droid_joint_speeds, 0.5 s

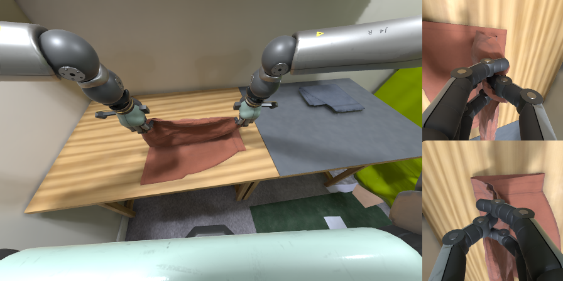R joints 122 36 -116 117 -66 -2 -15, 563 -156 156, 38 4 -93, -92 -6 -38, 0, tips 0 -2 143, 23 -11 141, 0 14 149, -23 -5 142. L joints 135 45 -124 127 -68 1 -8, 520 230 184, 38 3 -92, 92 7 38, 0, tips 0 1 142, 23 11 141, 0 -13 150, -23 9 142. Torso joints 655. Base. Head -3 52. Camera 130 -4 574, 61 -3 -79, -5 -100 0

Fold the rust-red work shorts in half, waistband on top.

[-0.07, 0.02, -0.02, 0.11, 0.02, -0.11, 0.07, 1.00, 0.000, 0.000, 0.000, 0.000, 0.000, 0.000, 0.000, 0.000, 0.000, 0.000, 0.000, 0.000, -0.09, 0.03, -0.02, 0.16, 0.01, -0.06, 0.12, 1.00, 0.000, 0.000, 0.000, 0.000, 0.000, 0.000, 0.000, 0.000, 0.000, 0.000, 0.000, 0.000, 0.000, 0.000, 0.000, 0.000, 0.00, 0.00]
